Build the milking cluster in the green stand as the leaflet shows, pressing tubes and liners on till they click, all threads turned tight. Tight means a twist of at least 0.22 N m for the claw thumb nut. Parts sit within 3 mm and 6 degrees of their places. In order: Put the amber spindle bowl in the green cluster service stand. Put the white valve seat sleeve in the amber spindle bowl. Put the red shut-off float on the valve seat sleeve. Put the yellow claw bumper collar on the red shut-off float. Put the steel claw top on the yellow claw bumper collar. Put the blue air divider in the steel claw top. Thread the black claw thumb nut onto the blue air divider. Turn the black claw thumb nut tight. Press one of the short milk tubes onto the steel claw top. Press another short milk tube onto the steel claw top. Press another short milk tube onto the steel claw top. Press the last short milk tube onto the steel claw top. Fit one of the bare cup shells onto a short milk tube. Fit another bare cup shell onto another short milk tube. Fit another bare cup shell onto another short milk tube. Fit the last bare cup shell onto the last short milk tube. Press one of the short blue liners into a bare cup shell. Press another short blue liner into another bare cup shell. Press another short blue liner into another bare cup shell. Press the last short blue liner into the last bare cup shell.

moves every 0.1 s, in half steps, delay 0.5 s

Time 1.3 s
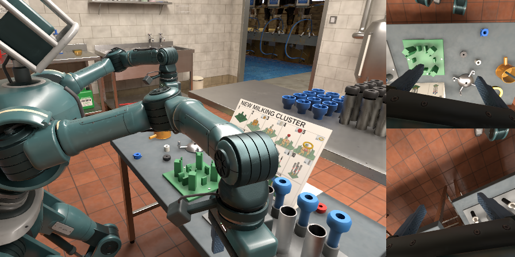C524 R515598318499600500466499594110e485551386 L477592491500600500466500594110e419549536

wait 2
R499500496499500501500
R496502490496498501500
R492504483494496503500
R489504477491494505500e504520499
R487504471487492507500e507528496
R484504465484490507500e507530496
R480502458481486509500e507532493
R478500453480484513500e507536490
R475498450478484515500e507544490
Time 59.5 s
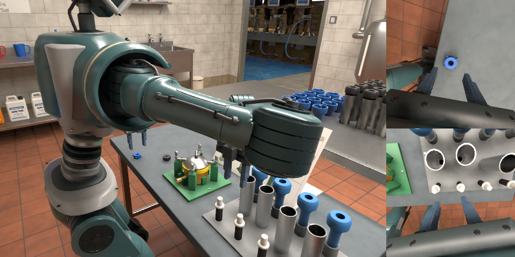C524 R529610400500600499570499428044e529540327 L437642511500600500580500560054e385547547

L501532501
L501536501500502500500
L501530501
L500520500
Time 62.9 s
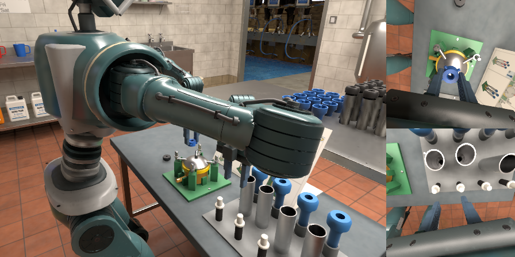C524 R529610400500600499570499428044e529540327 L500614470499600501583500556031e459547530

hold
L503512500
L503524500501500501500
L503526500
L500522500
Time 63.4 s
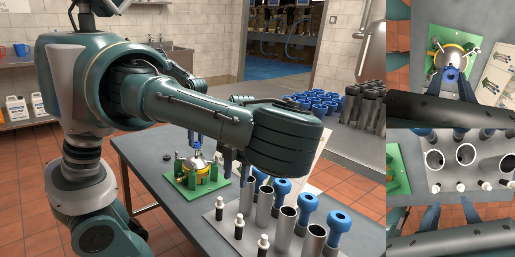C524 R529610400500600499570499428044e529540327 L503615468500600500584500555031e461548529

L500522500
L500522500
L500522500
L500522500
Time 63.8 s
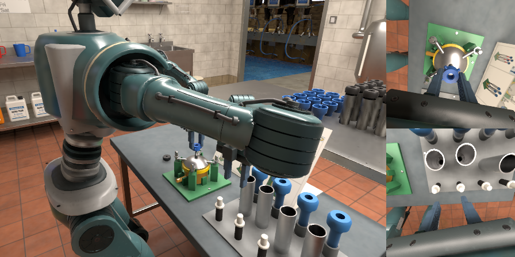C524 R529610400500600499570499428044e529540327 L503619468499600501584500555031e462550528

L500522500
L500518500e503500497
L500512500e503498497
hold
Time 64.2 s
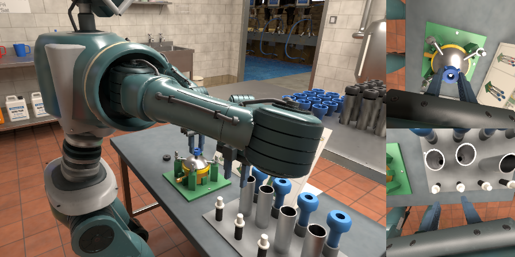C524 R529610400500600499570499428044e529540327 L503623468499600501584500555031e461552527

hold
hold
L500500500500500500513
hold
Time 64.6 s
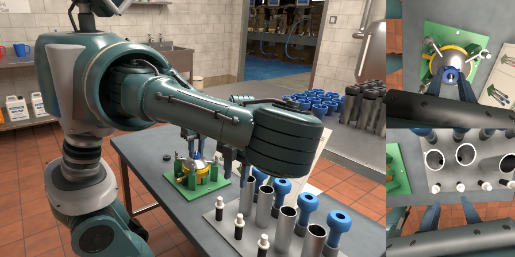C524 R529610400500600499570499428044e529540327 L503627468499600501584500555031e462553527

R500500500
L500494500500500500512
L500470500
L496444504500498500500
L476444527500488500500
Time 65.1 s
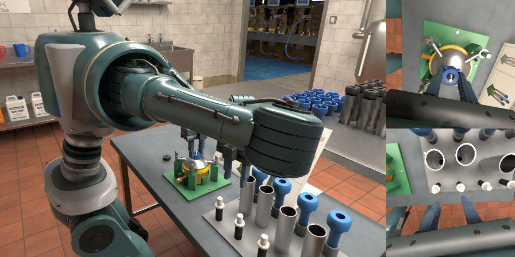C524 R529610400500600499570499428044e529540327 L503627468499600501584500555037e462553526

L454462556500480500500
L439496573500478500500
L435522577500480500500
L432542577499480501500e411506551
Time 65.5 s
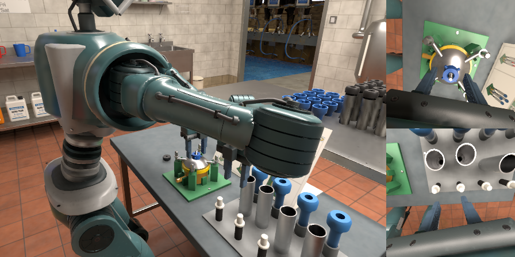C524 R529610400500600499570499428044e529540327 L503623468500600501584500555056e461550528

L434548576499482501500
L435554574500484500500
L438558571500484500500
L442566567500482500500
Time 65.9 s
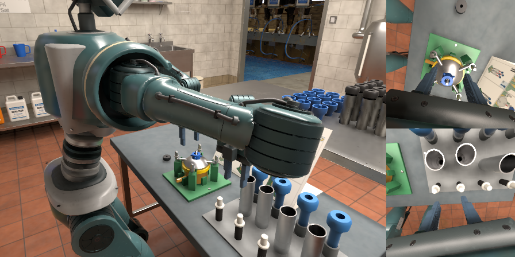C524 R529610400500600499570499428044e529540327 L495617478500600501577499564056e452548536

L451570559500482500500
L466566540501486501500
L484552521501490501500
L494528505
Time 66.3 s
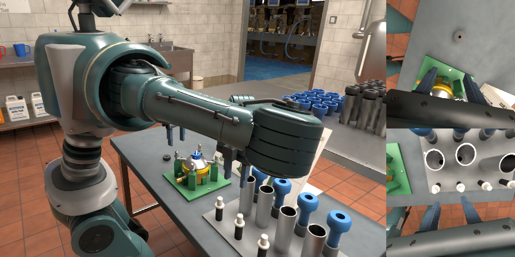C524 R529610400500600499570499428044e529540327 L479628496500600500566500575056e427551547

L499508501
hold
hold
L501502499501492499490
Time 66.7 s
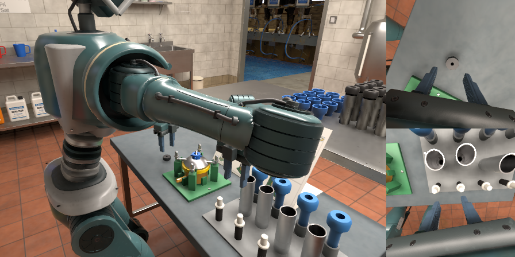C524 R529610400500600499570499428044e529540327 L470642506499600500557500582056e418556548

L503506500501482499500
L500512500500474500500
L499514501500470500500e503506497
L499516501499468499500
L501518501499470499500
